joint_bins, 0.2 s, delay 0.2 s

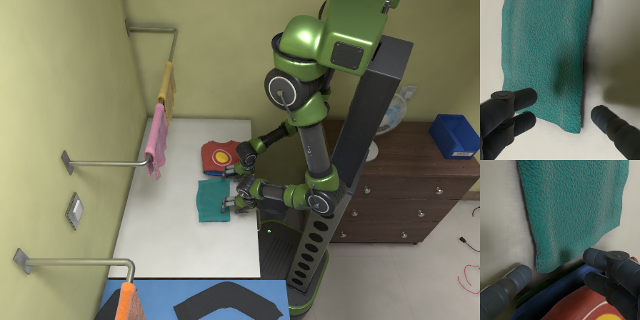R joints -54 -3 74 -5 -81 34, 349 35 837, 57 8 -82, 73 40 55, 45, tips 0 -34 146, 12 28 147, -12 28 147. L joints -10 -34 96 13 -62 26, 261 193 837, 58 8 -81, -73 -40 -56, 48, tips 0 36 146, 12 -28 147, -12 -28 147. Torso joints 841. Base. Camera -116 949 2075, 28 -62 -73, -88 -46 5

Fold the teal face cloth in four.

128 123 141 124 125 129 83 128 128 128 128 128 128 128 128 128 115 124 138 123 128 144 83 128 128 128 128 128 128 128 128 128 128 128 128 128
